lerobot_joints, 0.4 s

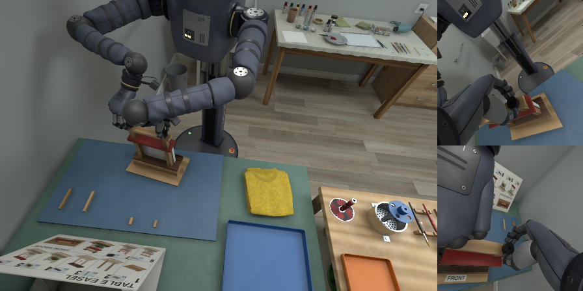R joints 81 27 -90 109 44 -90 92, 539 -57 297, 0 0 -100, 98 -17 0, 28, tips 15 24 125, 24 66 126, 6 68 126, -10 43 57, -22 42 51. L joints 85 17 -92 63 120 -102 -115, 517 79 298, 0 0 -100, 96 29 0, 27, tips 15 -26 124, 23 -68 125, 6 -68 125, -10 -43 56, -22 -42 51. Torso joints 788. Base. Camera 920 458 922, -57 -22 -80, -43 90 6
{"right_j1.pos": 81.1, "right_j2.pos": 27.1, "right_j3.pos": -89.8, "right_j4.pos": 108.7, "right_j5.pos": 44.3, "right_j6.pos": -90.2, "right_j7.pos": 92.1, "right_grip.pos": 29, "right_thumb_x.pos": 14.6, "right_thumb_y.pos": 24.4, "right_thumb_z.pos": 124.9, "right_index_x.pos": 24.2, "right_index_y.pos": 66.1, "right_index_z.pos": 126.0, "right_middle_x.pos": 6.3, "right_middle_y.pos": 68.0, "right_middle_z.pos": 125.6, "right_ring_x.pos": -9.8, "right_ring_y.pos": 42.8, "right_ring_z.pos": 56.7, "right_little_x.pos": -22.1, "right_little_y.pos": 42.0, "right_little_z.pos": 51.1, "left_j1.pos": 85.1, "left_j2.pos": 17.1, "left_j3.pos": -91.6, "left_j4.pos": 62.8, "left_j5.pos": 120.2, "left_j6.pos": -101.8, "left_j7.pos": -115.3, "left_grip.pos": 28, "left_thumb_x.pos": 14.8, "left_thumb_y.pos": -25.6, "left_thumb_z.pos": 124.2, "left_index_x.pos": 23.5, "left_index_y.pos": -67.7, "left_index_z.pos": 125.2, "left_middle_x.pos": 5.7, "left_middle_y.pos": -68.2, "left_middle_z.pos": 125.2, "left_ring_x.pos": -9.9, "left_ring_y.pos": -43.0, "left_ring_z.pos": 55.9, "left_little_x.pos": -21.7, "left_little_y.pos": -41.7, "left_little_z.pos": 51.0, "t1.pos": 788.3, "forward.pos": 0.0, "left.pos": 0.0, "turn_left.pos": 0.0}

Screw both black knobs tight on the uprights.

{"right_j1.pos": 84.4, "right_j2.pos": 38.1, "right_j3.pos": -93.0, "right_j4.pos": 108.4, "right_j5.pos": 58.6, "right_j6.pos": -57.1, "right_j7.pos": 44.6, "right_grip.pos": 47, "right_thumb_x.pos": 14.6, "right_thumb_y.pos": 16.4, "right_thumb_z.pos": 124.9, "right_index_x.pos": 24.2, "right_index_y.pos": 77.5, "right_index_z.pos": 125.9, "right_middle_x.pos": 6.3, "right_middle_y.pos": 77.1, "right_middle_z.pos": 125.6, "right_ring_x.pos": -9.8, "right_ring_y.pos": 39.5, "right_ring_z.pos": 63.7, "right_little_x.pos": -21.0, "right_little_y.pos": 39.1, "right_little_z.pos": 56.9, "left_j1.pos": 84.2, "left_j2.pos": 31.8, "left_j3.pos": -90.5, "left_j4.pos": 79.9, "left_j5.pos": 121.9, "left_j6.pos": -75.1, "left_j7.pos": -77.4, "left_grip.pos": 46, "left_thumb_x.pos": 14.8, "left_thumb_y.pos": -17.1, "left_thumb_z.pos": 124.2, "left_index_x.pos": 23.7, "left_index_y.pos": -76.2, "left_index_z.pos": 125.2, "left_middle_x.pos": 5.7, "left_middle_y.pos": -76.8, "left_middle_z.pos": 125.3, "left_ring_x.pos": -9.9, "left_ring_y.pos": -41.3, "left_ring_z.pos": 61.1, "left_little_x.pos": -21.7, "left_little_y.pos": -40.1, "left_little_z.pos": 55.6, "t1.pos": 786.5, "forward.pos": 0.0, "left.pos": 0.0, "turn_left.pos": 0.0}
